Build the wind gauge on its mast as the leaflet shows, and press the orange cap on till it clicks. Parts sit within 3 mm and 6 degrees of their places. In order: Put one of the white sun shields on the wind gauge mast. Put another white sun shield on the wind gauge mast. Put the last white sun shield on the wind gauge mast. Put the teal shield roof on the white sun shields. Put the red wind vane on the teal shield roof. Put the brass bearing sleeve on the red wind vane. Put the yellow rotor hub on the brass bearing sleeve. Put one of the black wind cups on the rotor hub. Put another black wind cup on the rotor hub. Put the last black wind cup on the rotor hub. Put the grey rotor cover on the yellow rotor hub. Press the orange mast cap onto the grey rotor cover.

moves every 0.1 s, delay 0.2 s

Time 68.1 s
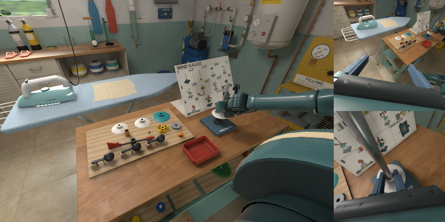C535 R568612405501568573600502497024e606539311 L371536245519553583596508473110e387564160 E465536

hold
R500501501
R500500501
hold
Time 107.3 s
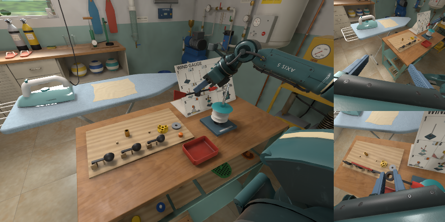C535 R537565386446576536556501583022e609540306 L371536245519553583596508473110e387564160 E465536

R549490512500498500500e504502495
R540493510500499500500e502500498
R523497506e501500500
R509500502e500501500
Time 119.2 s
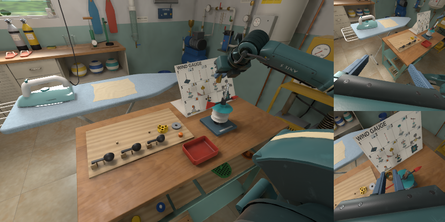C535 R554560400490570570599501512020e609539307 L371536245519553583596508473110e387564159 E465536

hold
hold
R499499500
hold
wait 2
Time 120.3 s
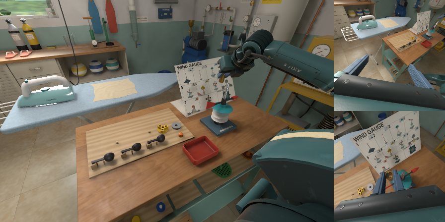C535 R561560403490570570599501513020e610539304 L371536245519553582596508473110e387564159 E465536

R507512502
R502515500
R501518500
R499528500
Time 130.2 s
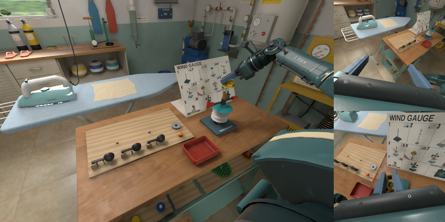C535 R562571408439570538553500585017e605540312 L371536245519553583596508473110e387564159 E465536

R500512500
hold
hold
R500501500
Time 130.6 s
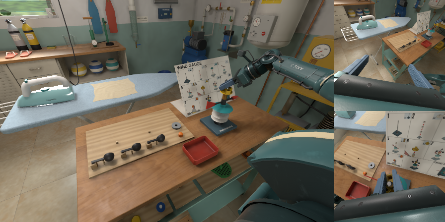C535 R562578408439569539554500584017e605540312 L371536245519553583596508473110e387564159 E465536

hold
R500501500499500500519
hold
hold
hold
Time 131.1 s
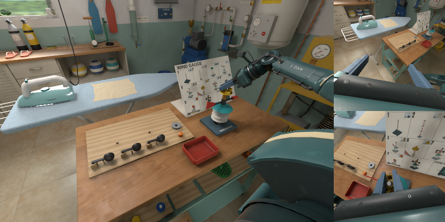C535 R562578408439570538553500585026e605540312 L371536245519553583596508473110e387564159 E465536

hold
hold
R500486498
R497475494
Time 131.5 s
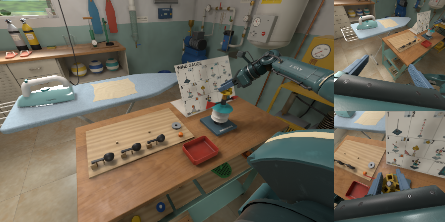C535 R562578408439570538553501584036e605540312 L371536245519553582596508473110e387564159 E465536

R481481485501496500500
R463497478500491500500
R453509476500489500500
R451514476500489500497
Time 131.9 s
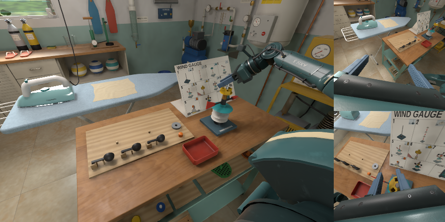C535 R552572401437570533547500588036e607539310 L371536245519553583596508473110e387564159 E465536

R451517475500488500500
R452517475500488501500
R452517476500488501500
R452516476500489501500
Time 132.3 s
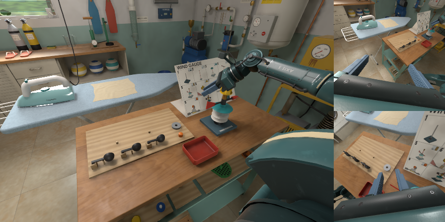C535 R531579391432569523532500595033e606540311 L371536245519553582596508473110e387564159 E465536

R451516475500489500500
R452517475500488500500
R452517475500488500500
R452516476500489501500
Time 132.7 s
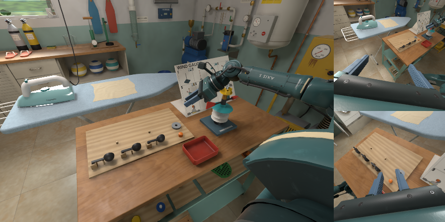C535 R513585382429569513517500598033e601542317 L371536245519553582596508473110e387564159 E465536

R452516476500489501500e481506519
R453516476500488500497
R452515476500488500500
R452517475499489500500
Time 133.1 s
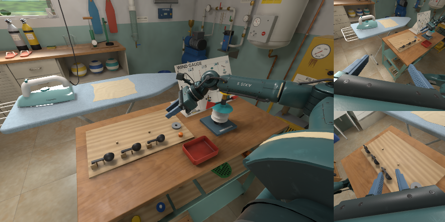C535 R493592371427569501501500600032e593545325 L371536245519553582596508473110e387564159 E465536

R453517475500489501500
R453517476500489501500
R453517476500489500500
R452516475500489500500
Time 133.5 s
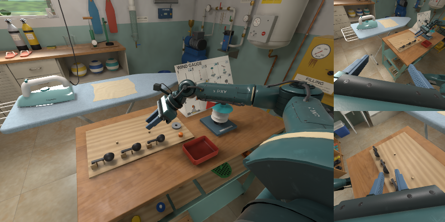C535 R473599361428568488484500599030e580551333 L371536245519553582596508473110e387564159 E465536

R453516475500489500500e458511514
R453516475500489501497e455511512
R453516476500489501497
R455517476500489500500
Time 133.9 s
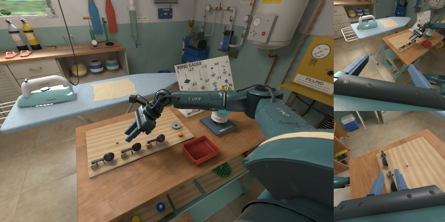C535 R453606350431568477468500595027e562556339 L371536245519553582596508473110e387564159 E465536

R461514479500490500500
R468510484500492501500
R482505491
R494502497
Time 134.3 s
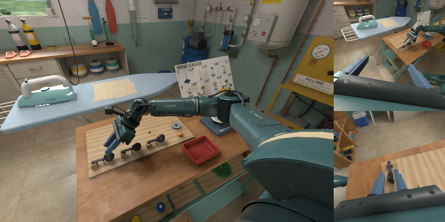C535 R437612341435568467455500589027e545561340 L371536245519553582596508473110e387564159 E465536

hold
hold
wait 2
R492509496500501499500
R485517493
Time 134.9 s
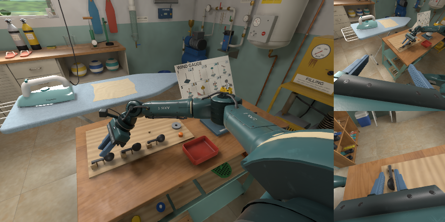C535 R435612341434568466454500589027e543562340 L371536245519553582596508473110e387564159 E465536

R485518493500501499500
R492513497
R497510498500501500500
R499509499
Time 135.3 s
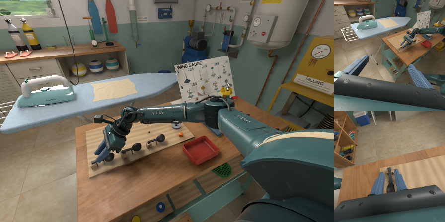C535 R430618338435568467455501589027e538565339 L371536245519553582596508473110e387564159 E465536

hold
R499502500
hold
R500500500500500500473
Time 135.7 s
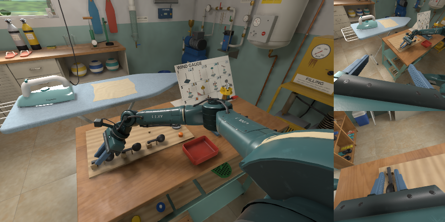C535 R430621338435568467456501590027e537566339 L371536245519553583596508473110e387564159 E465536

hold
hold
hold
hold
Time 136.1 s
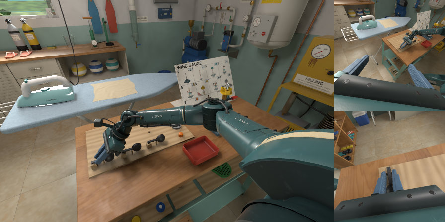C535 R430621338435568467456501590009e537566338 L371536245519553583596508473110e387564159 E465536

hold
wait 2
R501486501
R505473502500502500500
R518471509500508500500
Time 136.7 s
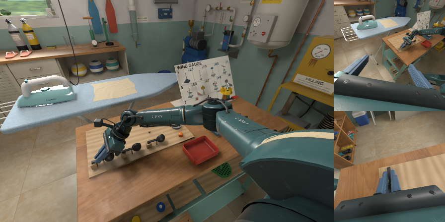C535 R430619338435568467456501590009e538565339 L371536245519553582596508473110e387564159 E465536

R531479515500515500500e541478505
R539483519500519499500
R540484518500519499500
R540484518500519499500
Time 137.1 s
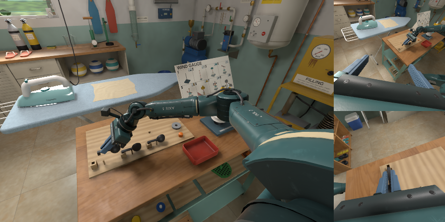C535 R441609344430569480473501596009e552556341 L370536245519553583596508473110e387564159 E465536

R540484519500519500500
R540484520500520500500
R541485519500520499500
R541485519500519499500
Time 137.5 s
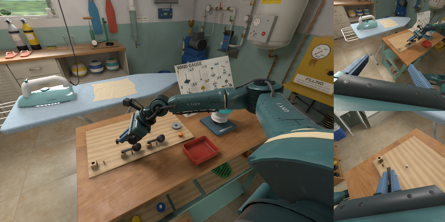C535 R458603351427569500501501600009e570549338 L371536245519553583596508473110e387564159 E465536

R541485519500519499500
R541485519499520499500
R542484519499520499500
R542484519500519499500
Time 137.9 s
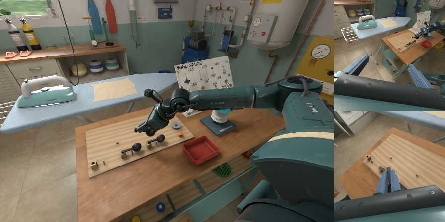C535 R477595360432570522532501595009e585545330 L371536245519553583596508473110e387564159 E465536

R542484519500519499500
R543485519500520500500
R543485518500520500500
R543485518500519499500
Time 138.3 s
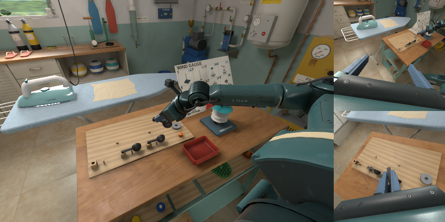C535 R493589367440570538554501584009e597543321 L371536245519553583596508473110e387564159 E465536

R543484518500519499500
R543485518499519499500
R543485517499520500500
R544485517500520500500
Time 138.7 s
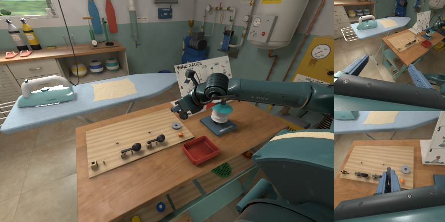C535 R513582376455571553577501564009e605541313 L371536245519553583596508473110e387564159 E465536

R544484517500519499500e510501486
R544484517499519499500e508502488
R544484517499519500500e508502489
R544484516500520500500e507500490
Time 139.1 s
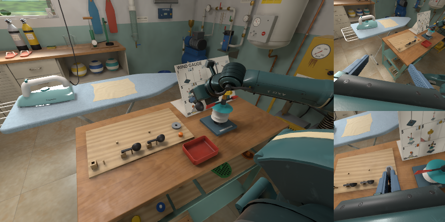C535 R529576382469572562590501543009e609540306 L371536245519553582596508473110e387563159 E465536

R544485516500520499500e505500493
R544485516500520499500e504500496
R543486515499519500500e503501497
R538487513500517500500e502501499
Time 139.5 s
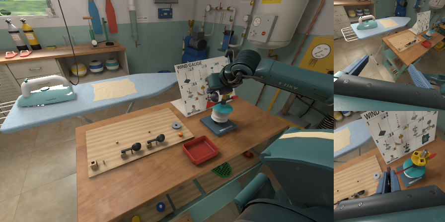C535 R550569390491572568599501512009e611540303 L371536245519553583596508473110e387564159 E465536

R531489510500514500500e500500500
R518493506e500500501
hold
hold
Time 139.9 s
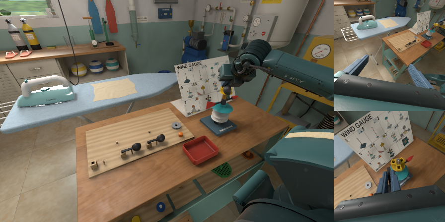C535 R560565393501573569600502497009e611541302 L371536245519553583596508473110e387564159 E465536

hold
R509505503499500500500
R518511507
R518513507
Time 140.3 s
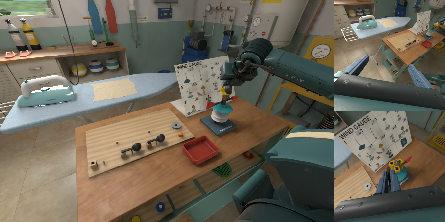C535 R563567394502573568600501496009e612541302 L371536245519553583596508473110e387564159 E465536

R512512504
R506510501500500499500
R502509500
R500509500
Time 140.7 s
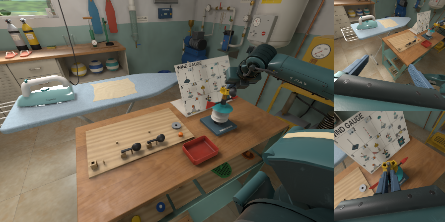C535 R568571396502573568600501496009e613541299 L371536245519553583596508473110e387564159 E465536

R500508500
hold
hold
hold
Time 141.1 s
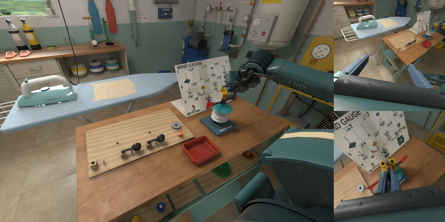C535 R568574396502573568600501496009e613540299 L371536245519553583596508473110e387564159 E465536

R500504500
R500507500
R500506500
hold
R500502500499500500500
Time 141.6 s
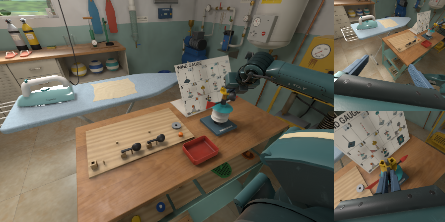C535 R568576396502573568600501496009e613540299 L371536245519553583596508473110e387564159 E465536

hold
R500502500499500500519
hold
hold
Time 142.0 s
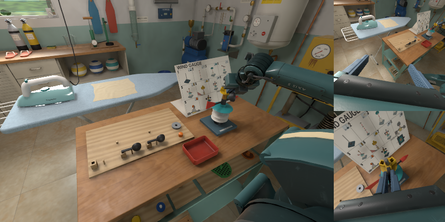C535 R568576396502573568600501496009e613540299 L371536245519553583596508473110e387564160 E465536

hold
R500499500
hold
hold
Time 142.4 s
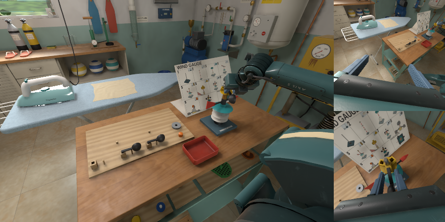C535 R568576396502574568600501496028e613540299 L371536245519553583596508473110e387564159 E465536

hold
R497486496
R491475492500501500500
R476482486500505500500
R460500483499511500500
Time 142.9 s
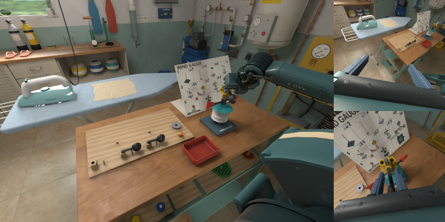C535 R566571394502574568600501496028e613540299 L370536245519553582596508473110e387564159 E465536

R451513482499514500500
R450519482499514500500
R451521482499514500500
R451521482498514500500e461500543 Le500499500
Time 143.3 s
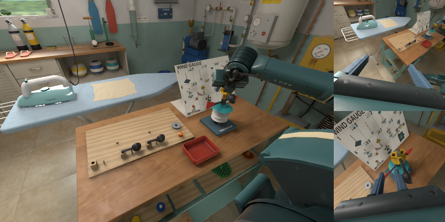C535 R548574386513575565598501479028e605540312 L371536245519553582596508473110e387564159 E465536

R450520482498514501500
R450519482499514501500
R450522481498514501500
R450521481498514501500
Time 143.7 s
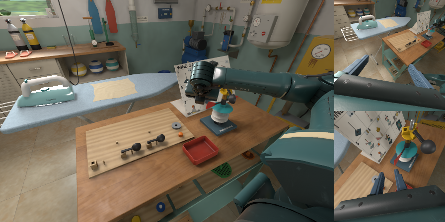C535 R530582380524576560593501462028e587541329 L371536245519553582596508473110e387564159 E465536

R450521481499514501500
R449520480499514501500e439502520
R449521480498513501500e437492515
R449520481499513501500e435486510
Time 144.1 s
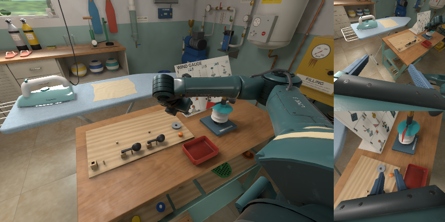C535 R506592370536578551581500442028e562545341 L371537245519553582596508473110e387564159 E465536

R450521481499514501500e435488503 Le499501500
R449519481499514502500e434488497 Le500501500
R449520480499514502500e436491491
R450521480499513502500e435493485
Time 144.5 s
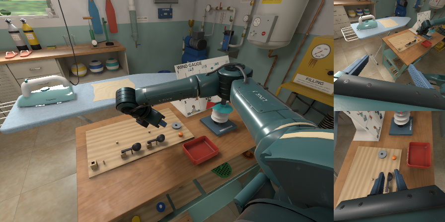C535 R488599363544579543570500428028e534539342 L371536245519553582596508473110e387564159 E465536

R450521480499513502500e440505481
R450519481499513502500e444517477 Le500501500
R456518482498512501500
R466514486499509501500
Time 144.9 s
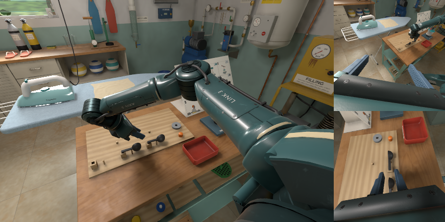C535 R464609354551580531552500415028e508541335 L371536245519553582596508473110e387564160 E465536

R481509492500505501500
hold
hold
hold
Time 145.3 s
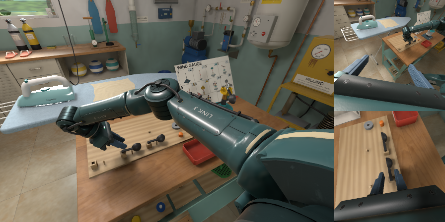C535 R455613350553581526544500410028e498546328 L371536245519553582596508473110e387564160 E465536

hold
hold
R506509504501499500500
R511518506502499500500
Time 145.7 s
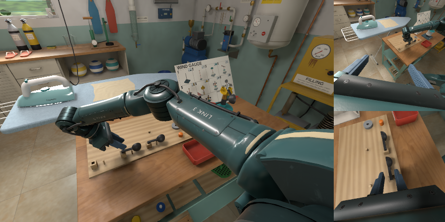C535 R455613350552581526544500410028e498546328 L371536245519553583596508473110e387564160 E465536

R510520505
R505515503501499500500
R502510502
R501508501
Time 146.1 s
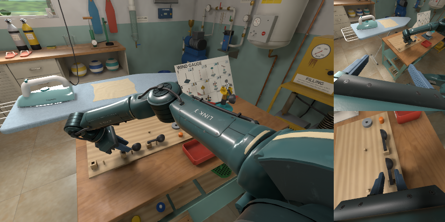C535 R458619352552581528545502411028e500549329 L371536245519553583596508473110e387564159 E465536

R500505500
R500502500
hold
R500500500500500500472
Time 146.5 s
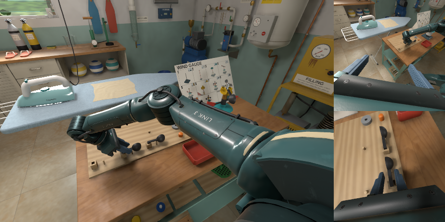C535 R458622353552580529546502411028e500550329 L371536245519553583596508473110e387564160 E465536

hold
hold
hold
hold
hold
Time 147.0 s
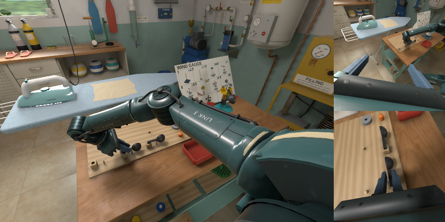C535 R458622353552580529546502411009e500550329 L371536245519553583596508473110e387564160 E465536

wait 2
R502485501
R506472504
R521468513
R536474522
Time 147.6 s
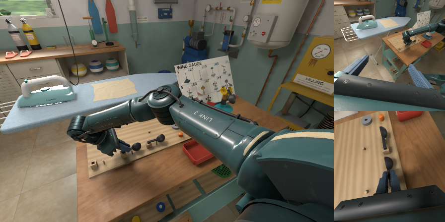C535 R459618353552580529546502411009e502547331 L371536245519553582596508473110e387564159 E465536

R544477528
R546478528500500499500
R546478528
R545479528
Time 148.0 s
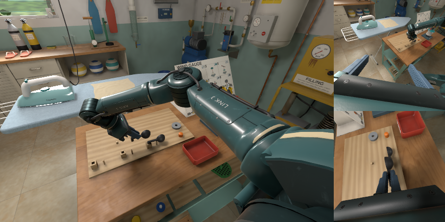C535 R474607362552581529546502411009e519539339 L370536245519553583596508473110e387564159 E465536

R545479528500500499500
R545479527
R546478527500500498500
R546478527e536486499
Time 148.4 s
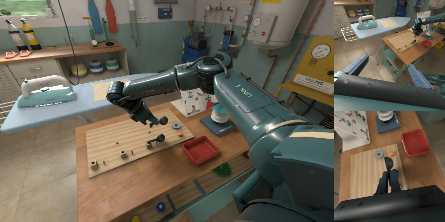C535 R493598374552580529546502411009e537533342 L371536245519553583596508473110e387564160 E465536

R545479528e535487497
R545479528
R545479528
R546478528501500499500
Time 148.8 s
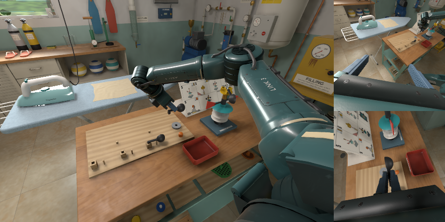C535 R514588387553579529546501411009e552528341 L371536245519553583596508473110e387564160 E465536

R545478527
R545479527
R545479528500500499500
R545479528
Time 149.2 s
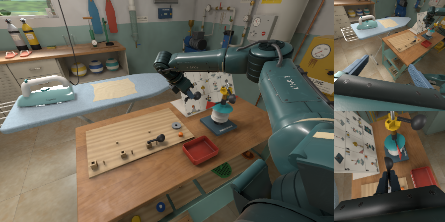C535 R531580397554579530546502411009e564526339 L371536245519553583596508473110e387564160 E465536

R545479528e514494494
R544479527501500499500
R539481523
R531486518
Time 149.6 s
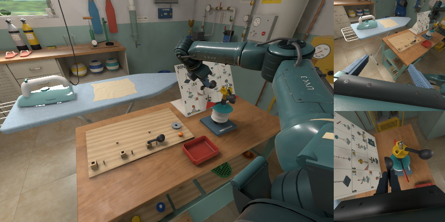C535 R550571409555578530546501411009e570525336 L371536245519553583596508473110e387564160 E465536

R517492511
hold
hold
R499500500500500499500
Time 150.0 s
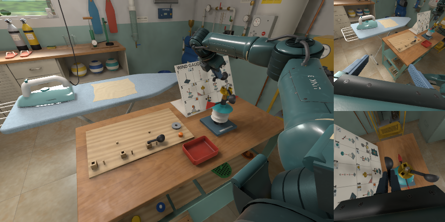C535 R560566416555578530546502411009e571524336 L371536245519553583596508473110e387564160 E465536

R500500500
R502500499
R512502495500499500500
R524503491501498500500
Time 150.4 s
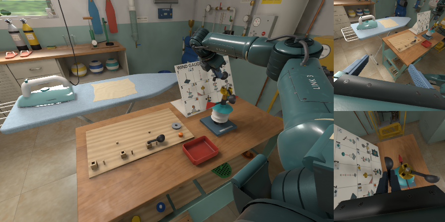C535 R560566416556577530546501411009e571524336 L371536245519553582596508473110e387564160 E465536

R535505488501498500500
R538506487501498499500
R529507490501498499500
R517508494
